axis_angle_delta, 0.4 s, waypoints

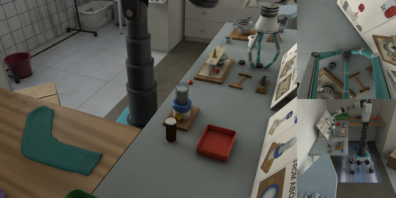R 552 -18 835, 0 0 -100, 26 -97 0, 39, tips 0 -26 200, 22 13 199, -22 13 199. Base. Camera 543 -1125 1377, -34 76 -56, 92 38 -5

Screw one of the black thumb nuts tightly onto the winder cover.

position: 0.0 0.0 0.1; gripper: 2.4; thumb: 0.0 1.1 0.0; index: -0.7 -0.3 0.0; middle: 0.7 -0.4 0.0
